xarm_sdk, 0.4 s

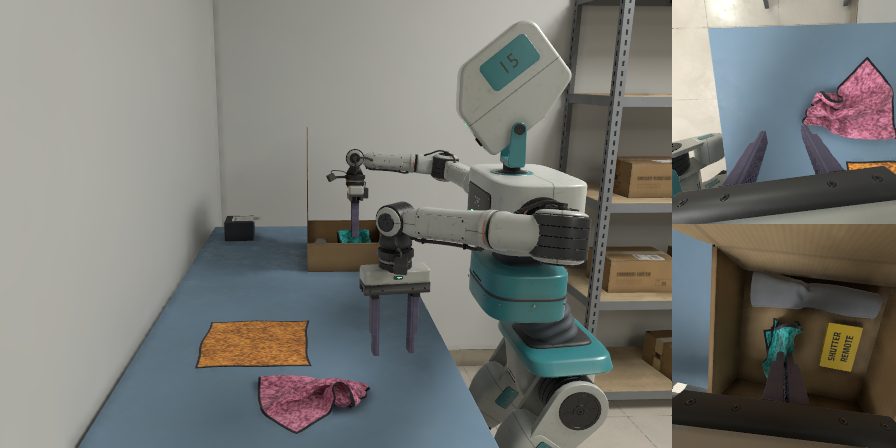R 416 -561 94, 0 12 -99, 2 -99 -12, 3. L 388 335 98, 0 0 -100, 99 14 0, 60. Base. Camera 527 1413 611, -2 -97 -24, -100 2 0
right.set_servo_cartesian([415.5, -561.0, 94.2, -173.2, -0.2, 1.2])
right.set_gripper_position(21)
left.set_servo_cartesian([388.2, 334.5, 97.7, -180.0, 0.0, 98.2])
left.set_gripper_position(397)
base.move(0.0, 0.0, 0.0)

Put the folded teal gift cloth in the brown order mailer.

right.set_servo_cartesian([415.2, -583.3, 71.8, -169.5, -0.2, 0.8])
right.set_gripper_position(3)
left.set_servo_cartesian([388.2, 334.4, 97.8, -180.0, -0.1, 98.2])
